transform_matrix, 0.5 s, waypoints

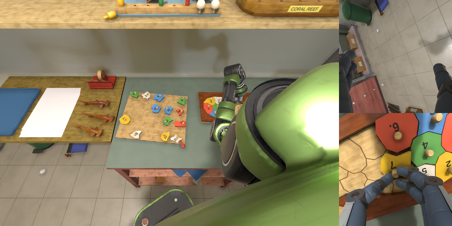R 391 -677 60, 3 4 -100, 77 63 5, 4, tips 0 -12 146, 12 11 148, -12 7 146. L 189 525 3, 59 14 -80, -72 -36 -60, 126, tips 0 75 145, 12 -74 147, -12 -74 147. Base. Head -32 56. Camera 93 -39 819, 47 -30 -83, -53 -85 0
right matrix: -0.632 0.775 0.030 0.391 0.775 0.631 0.038 -0.677 0.010 0.048 -0.999 0.060; gripper: 0.004; thumb: 0.000 -0.012 0.146; index: 0.012 0.011 0.148; middle: -0.012 0.007 0.146
left matrix: 0.365 -0.720 0.590 0.189 -0.924 -0.356 0.137 0.525 0.111 -0.596 -0.795 0.003; gripper: 0.126; thumb: 0.000 0.075 0.145; index: 0.012 -0.074 0.147; middle: -0.012 -0.074 0.147
base: 0.000 0.000 0.000
head: -0.557 0.977

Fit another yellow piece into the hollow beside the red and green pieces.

right matrix: -0.659 0.752 0.007 0.393 0.750 0.656 0.083 -0.674 0.058 0.060 -0.997 0.060; gripper: 0.000; thumb: 0.000 -0.009 0.145; index: 0.012 0.006 0.146
left matrix: 0.365 -0.720 0.590 0.189 -0.924 -0.357 0.136 0.525 0.112 -0.595 -0.796 0.003
